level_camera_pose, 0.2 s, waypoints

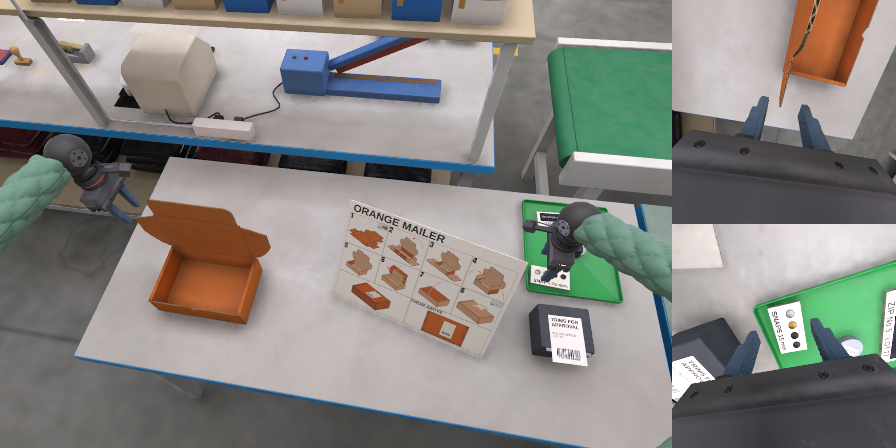R 483 1043 503, 0 100 0, 25 0 97, 68. L -574 883 605, 21 97 -6, -18 -2 -98, 41. Base. Camera 1125, -5 85 53, 100 6 0
R621761376500600500525500597068 L356721401521597494482498402041 B500500500

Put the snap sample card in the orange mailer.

R621762375500600500525500597068
